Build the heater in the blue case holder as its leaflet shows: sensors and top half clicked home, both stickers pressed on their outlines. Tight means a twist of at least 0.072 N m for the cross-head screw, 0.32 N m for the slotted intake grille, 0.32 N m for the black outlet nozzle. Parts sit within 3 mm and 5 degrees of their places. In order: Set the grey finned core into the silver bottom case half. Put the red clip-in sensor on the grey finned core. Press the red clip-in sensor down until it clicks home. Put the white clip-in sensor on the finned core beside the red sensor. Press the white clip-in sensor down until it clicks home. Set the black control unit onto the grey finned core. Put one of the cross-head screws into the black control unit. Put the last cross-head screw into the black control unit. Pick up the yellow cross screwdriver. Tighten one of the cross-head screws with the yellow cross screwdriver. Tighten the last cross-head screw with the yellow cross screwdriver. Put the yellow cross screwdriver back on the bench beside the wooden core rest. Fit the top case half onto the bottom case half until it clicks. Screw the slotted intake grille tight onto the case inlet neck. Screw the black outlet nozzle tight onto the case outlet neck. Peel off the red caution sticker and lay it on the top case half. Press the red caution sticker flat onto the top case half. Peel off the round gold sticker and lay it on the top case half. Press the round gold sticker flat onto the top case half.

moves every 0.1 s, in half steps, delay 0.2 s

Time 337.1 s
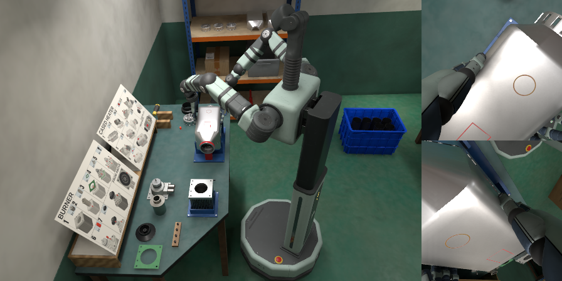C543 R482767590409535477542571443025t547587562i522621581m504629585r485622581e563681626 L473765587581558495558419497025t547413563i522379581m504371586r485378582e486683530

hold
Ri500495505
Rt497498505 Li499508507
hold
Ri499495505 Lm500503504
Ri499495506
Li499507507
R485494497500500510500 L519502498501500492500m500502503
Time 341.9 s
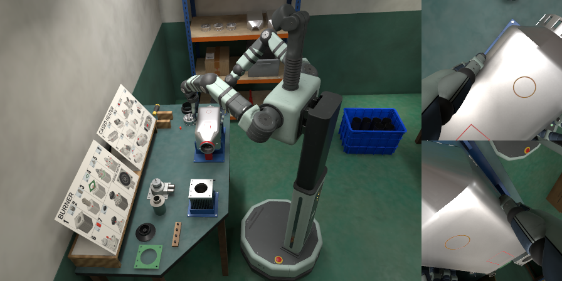C543 R482769590410535475543571444025t545588562i522621581m504629586r485622581e562682626 L473767587580559497559420498025t547413563i522380582m504372587r485379582e486684530

R485504497i502495505 L523514497i501506506m500501501
Rt498499503 L523516497r503509509
R483502498t498499503m501495505
Rt498499503m501494506 L523510497
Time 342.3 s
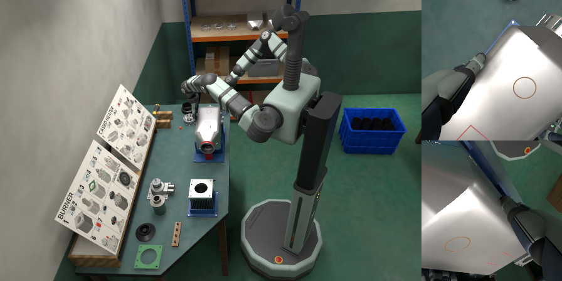C543 R482769589410535475543571444024t543588562i522621581m504629586r485622581e562682626 L474767587580560496560420498025t547413563i523380582m504371586r486379582e486684530

Rt497499503m500495504 Li500506506
Rm500498502 Lm500502502
Rm501497502 Lr501510510
Rm501497503 Li500507507m500502502
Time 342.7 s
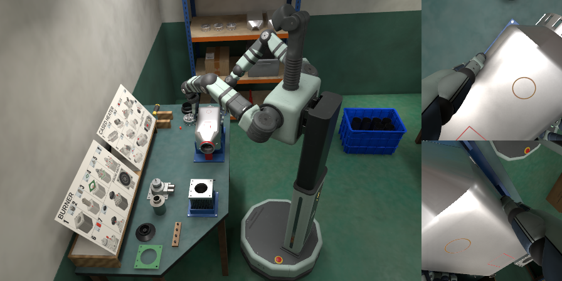C543 R482770589410536475543571444024t542588562i522620581m504629586r485622581e561683626 L474768587580560496560420498026t547413563i522379581m504371585r486378581e486684530

R483498495 L522510498
R481498495m501498503 L523510500
R478498492 L526512500r501511511
R478500492m501496504r500499501 L527514502
R477502490i502495506m500496504 L527516502i502508508
